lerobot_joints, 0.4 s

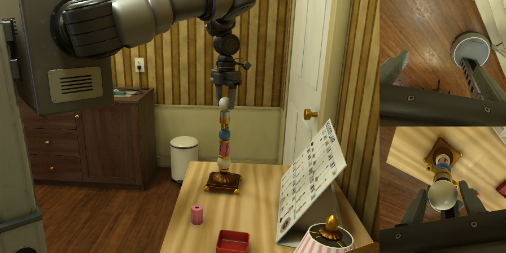R joints 103 3 -115 73 -70 19 -19, 590 -69 1084, 0 0 -100, 1 -100 0, 54. L joints 1 133 3 127 -63 35 136, 332 477 1273, 0 0 -100, 0 -100 0, 110. Torso joints 870. Base. Camera -174 -912 1364, 56 77 -31, 81 -59 -1
{"right_j1.pos": 103.1, "right_j2.pos": 2.7, "right_j3.pos": -115.0, "right_j4.pos": 73.2, "right_j5.pos": -70.1, "right_j6.pos": 19.5, "right_j7.pos": -19.2, "right_grip.pos": 49, "left_j1.pos": 1.2, "left_j2.pos": 132.6, "left_j3.pos": 2.5, "left_j4.pos": 127.3, "left_j5.pos": -63.4, "left_j6.pos": 34.8, "left_j7.pos": 136.3, "left_grip.pos": 100, "t1.pos": 870.1, "forward.pos": 0.0, "left.pos": 0.0, "turn_left.pos": 0.0}

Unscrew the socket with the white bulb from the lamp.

{"right_j1.pos": 102.6, "right_j2.pos": 2.9, "right_j3.pos": -113.5, "right_j4.pos": 73.0, "right_j5.pos": -71.5, "right_j6.pos": 18.6, "right_j7.pos": 32.9, "right_grip.pos": 49, "left_j1.pos": 1.2, "left_j2.pos": 132.6, "left_j3.pos": 2.4, "left_j4.pos": 127.3, "left_j5.pos": -63.4, "left_j6.pos": 34.8, "left_j7.pos": 136.2, "left_grip.pos": 100, "t1.pos": 870.0, "forward.pos": 0.0, "left.pos": 0.0, "turn_left.pos": 0.0}
